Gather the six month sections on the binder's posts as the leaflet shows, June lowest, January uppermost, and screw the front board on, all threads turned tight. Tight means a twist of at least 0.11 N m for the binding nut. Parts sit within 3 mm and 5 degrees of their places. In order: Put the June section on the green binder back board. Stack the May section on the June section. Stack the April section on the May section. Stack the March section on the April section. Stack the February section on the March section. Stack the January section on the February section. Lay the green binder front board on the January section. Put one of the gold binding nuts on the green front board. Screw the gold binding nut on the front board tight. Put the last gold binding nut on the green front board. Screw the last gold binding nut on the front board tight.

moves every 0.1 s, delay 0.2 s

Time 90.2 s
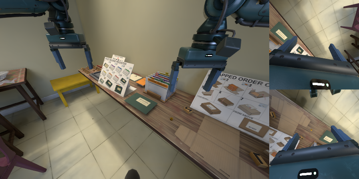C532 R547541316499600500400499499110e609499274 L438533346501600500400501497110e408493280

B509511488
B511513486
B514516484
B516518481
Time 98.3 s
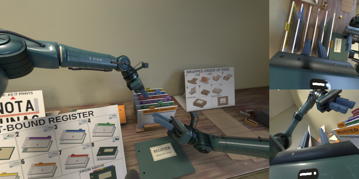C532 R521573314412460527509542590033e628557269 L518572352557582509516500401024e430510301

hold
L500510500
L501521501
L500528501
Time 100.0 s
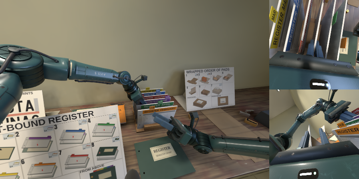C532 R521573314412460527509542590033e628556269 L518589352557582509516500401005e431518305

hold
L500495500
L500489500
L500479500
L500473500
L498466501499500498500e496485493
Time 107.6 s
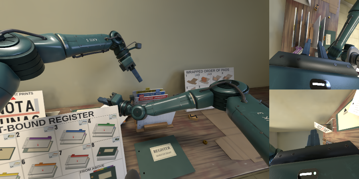C532 R456571341409501542509598516000e577543310 L509552357556582488507481402024e434511303

hold
hold
hold
hold
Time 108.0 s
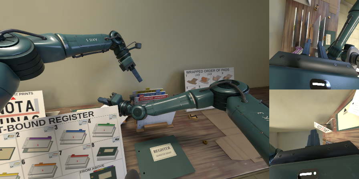C532 R456571341409501542509598516000e577543310 L509552357556582488507481402024e434511303

hold
R505495506501503501540 L498502504500498501510
R510490513502507502540 L495503508500497503500
R515487515502510503540 L492505512499495505500
R518486515503513504540 L491508514499494505500
R521485514503515505540 L489511515500492506500
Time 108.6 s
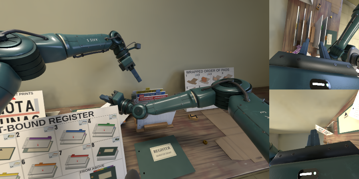C532 R459568344412499548508598518000e578541310 L507552359554583490511481402034e435511303

R522486513503516505540 L487513515500491507500
R523489509503517505540 L486514515500490507500
R524492505503518505540 L485517514499489507500
R523497501501518505540 L484520514499488508500
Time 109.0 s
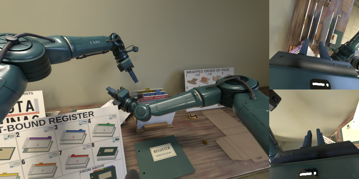C532 R470562350428489569505598521026e580539310 L501558366546589496527482405034e439513304

R522503497500517504540 L484522512500488508500
R521513492498515503540 L483524511500488507500
R520521489496512503540 L482525509500488507500
R516528486494507504540 L482527507500488507500
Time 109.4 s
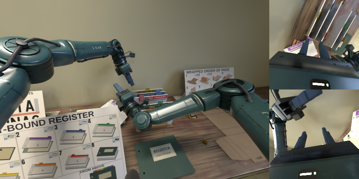C532 R479562349446486583505598520058e579542310 L495566371537593502543484411034e439514304

R513532485493502504537 L482528505500488506500
R510533483491496504500 L482529504501487505500e488507501
R508531481490492503500 L482529503501488505500e486511502
R506527479489489503500 L484529501501488504500e486511502
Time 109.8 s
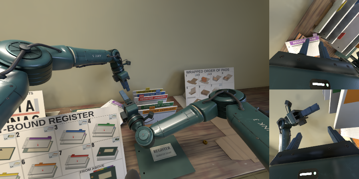C532 R486576342452493587500600508098e582552308 L486580374526596508562490422034e436516305

R504523477488487503500 L485529500502489503500e486509501
R501520475488485502500 L485529500502489503500e488510501
R498517474489484502500 L485528501502490502500e489510501
R496515475490485502500 L487526501503491501500e490509501
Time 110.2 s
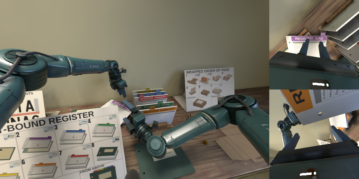C532 R488587332436505577496600491108e591554305 L480593375519597514575495434034e430521306

R494512476491487502500 L489523501503491501500e492509501
R494509479493489501500 L491519501502493501500e493511501
R495506484495491501500 L493515501502495501500e493511501
R497503491 L495508501501497501500
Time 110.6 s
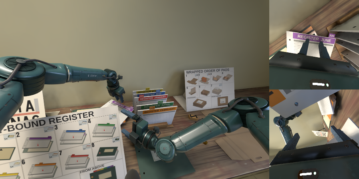C532 R486592323424511563496598478108e595554303 L475602375515597520582498443034e427524306

R499501497499498500500
hold
L501500500
hold
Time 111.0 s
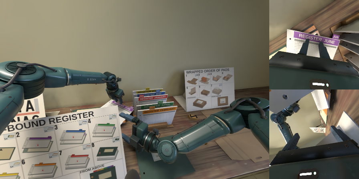C532 R485593320419513558497597475108e597554302 L473605375514597521585500447034e425527306

R500500500
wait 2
L499506500
L498511500
L498514500
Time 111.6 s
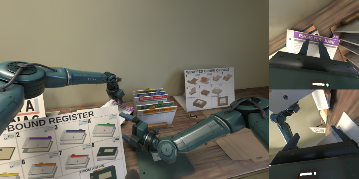C532 R485593320419513558497597475108e597554302 L473606376514597521584500446034e425528306

L498513500
L499511499
L499508500501499500500
L500506500
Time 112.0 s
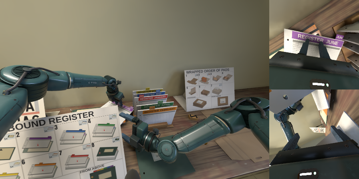C532 R485593320419513558498597475108e597554302 L473611375514597521584500446034e425530307

L500505500500500500500
hold
L499504499
L497504496500499500500
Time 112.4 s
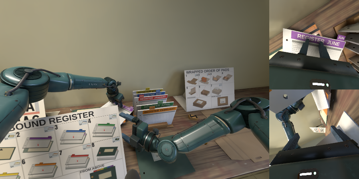C532 R485593320419513558497597475108e597554302 L473613376514597522585500447034e425531307

L495504491499498500500e491499497
L493504489499498500500e488501497
L493504490499498501500e489502497
L495504493
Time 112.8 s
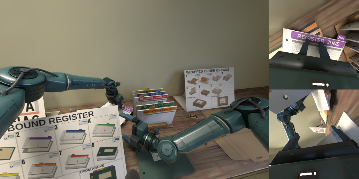C532 R485593320419513558497597475108e597554302 L471613373514596523586500449034e422531306

L497504496499499500500
hold
hold
L498504494499498501500
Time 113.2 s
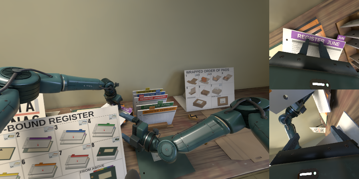C532 R485593320419513558497597475108e597554302 L470613372514596523587500450034e420531305

L498503490499495501500
L498503488499494500500
L498503487499494500500e493498497
L498503487499493501500e493500497
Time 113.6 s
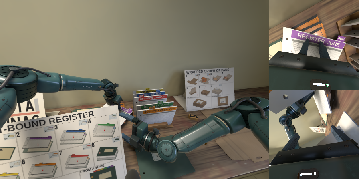C532 R485593320419513558497597475108e597554302 L470613369512596524589500455034e419529305

L499503487499493500500e494500498
L499503487499494500500e495498498
L499503487499494500500
L499504487499493500500
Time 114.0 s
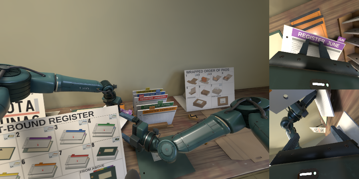C532 R485593320419513558497597475108e597554302 L469613364510596525593500464034e416528303

L499504487499493500500e495501498
L498504486499493500500e493504498
L498503486499493500500e494502498
L499503487499494500500e496500498
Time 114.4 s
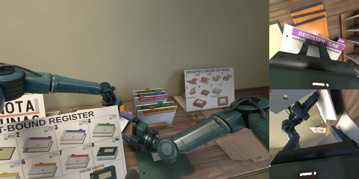C532 R485593320419513558497597475108e597554302 L469613359507596526596500473034e414527302

L499503489499495500500
L499503493
hold
L499503498499499501500
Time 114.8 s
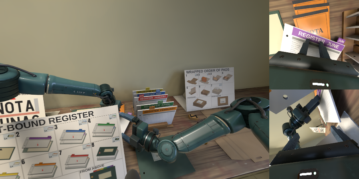C532 R485593320419513558497597475108e597554302 L469612355506596526598500480034e412526301

hold
hold
L499503499500497500500
L499503500500494500500
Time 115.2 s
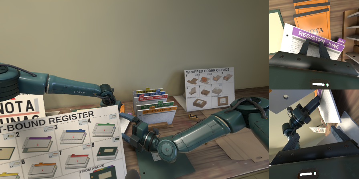C532 R485593320419513558497597475108e597554302 L469612355505597526598500480034e413526301

L499504501499493501500
L499504501499492501500
L500504502500492501500
L500503502500493501500
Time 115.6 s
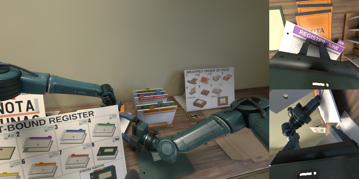C532 R485593320419513558497597475108e597554302 L469612355503597526599500488033e413526302

hold
L499504501500498500500
hold
hold
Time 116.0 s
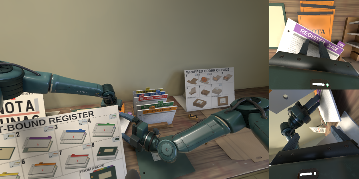C532 R485593320419513558497597475108e597554302 L469612356501597526600500496033e415525302

R495505500500499500500 L499503501
R491510500500498500500
R491512500500498500500 L499502500
R494512500
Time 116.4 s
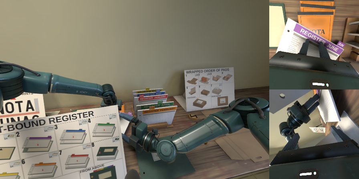C532 R483595319419513557498597475108e595555303 L469612356501597526600500496034e415525302

R497511500
R500509501
R503506503
R505503505 L499502500500498501500
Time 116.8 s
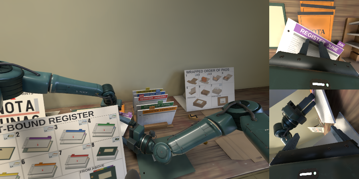C532 R481600319418513556498597475108e593559303 L469612356501597526600500496034e415525302

R506501506500501500500 L499502500500495501500
R506500507 L499502500500493500500
R506500507500502500500 L499502500500492500500
R505500506 L499502499499492500500
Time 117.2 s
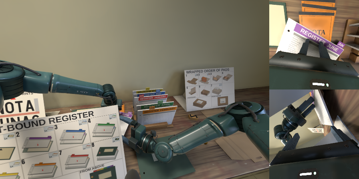C532 R484600322418513556498597475108e595558302 L469612356499596526600500503034e415525302

R503500503
R501500502
L499502499500500501500
hold
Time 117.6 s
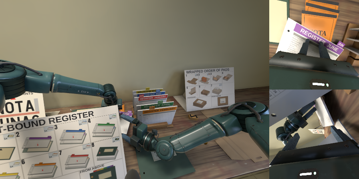C532 R485600323419513557497597475108e596558301 L469612356498597526600500510034e416525303

hold
R495502500500501500500 L499496499499500500490
R490504499500503499500 L500488500
R487506499500503499500 L504479503500504500500
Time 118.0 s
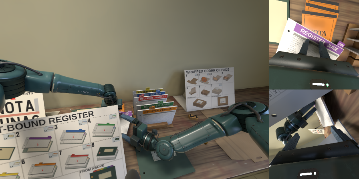C532 R484601323420513558497597475108e595558302 L468612356497597526600500510028e416525302

R487508503500502499500 L508473505501509499500
R488507507500502499500 L512470507502512499500
R487505509500502499500 L514470509502515498500
R486503511500502500500 L515470510501517498500
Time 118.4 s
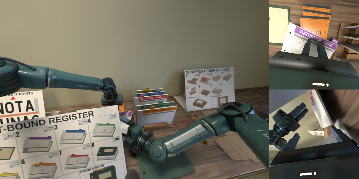C532 R479603324422514561498597475108e588561304 L471601357501596527600499499024e415521301

R486502512500502500500 L515471510502518498500e502493499
R487502512500502499500 L517473509502518497500e502494499
R487502511500502499500 L517474509502518497500
R487502511500502499500 L516477508503518498500
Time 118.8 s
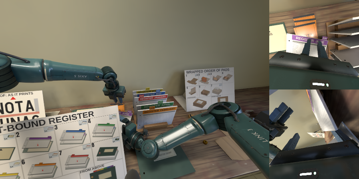C532 R473605329424514563497597475108e583563306 L477590361510595528597497475024e415519300

R488501510500502499460 L517480507503518498500
R493501506500502500460 L517482506503518497500
R498500502500501500460 L517484506503518497500
R500501500500500500460 L518486506503518498500
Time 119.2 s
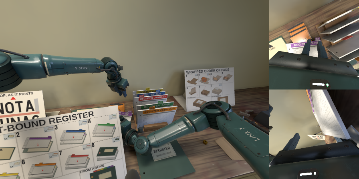C532 R468605333426515566497597475097e576563308 L485579365523594527585495447024e417519301

R500501499500499499460 L519487505502518498500
R500502499501499499460 L520489505503518497500
R500501499502500499460 L521491505503518497500
R500502498501500499460 L522493505503518497500
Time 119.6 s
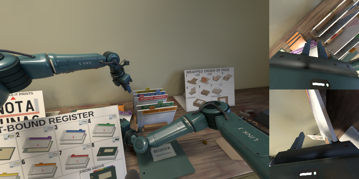C532 R468606333426515565498597475061e576563308 L493573367533592523567495426024e421521303

R500503497501499499460 L523494504503518497500
R500503497502499499460 L524496504504518497500
R500503498502499499466 L525497504504518498500
R500503498502499499500 L525499503503517498500
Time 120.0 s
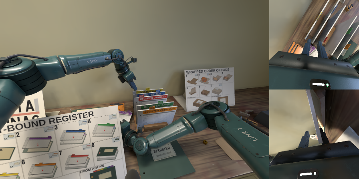C532 R468607332426515565500597477029e576563308 L502571369541589518547496412024e426524306

R500503498502500499500 L523501502503516498500
R499503498502500499500 L520502501503514498500
R499502498502499499500 L516503501502511498500
R500502498 L509502501
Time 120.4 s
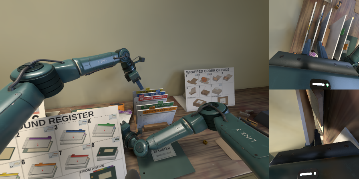C532 R468608331425514565502598481005e575565308 L513571370548587510521499402024e437529309

R500502499501500499500 L503501500
hold
R500501499500500500500
hold
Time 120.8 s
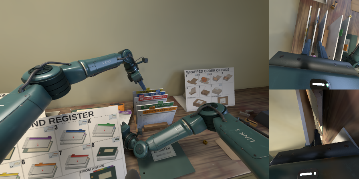C532 R468609331425513565503598483005e575565308 L515572370549587508517500401024e440531309

R500500500
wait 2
R500497500
R500495500
R500493500
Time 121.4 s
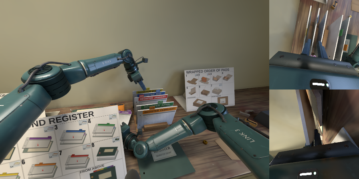C532 R468609330425513565502598483005e575565308 L515572370549587508517500401024e440530309

R500493500
R500495500
hold
R500499500501500500500
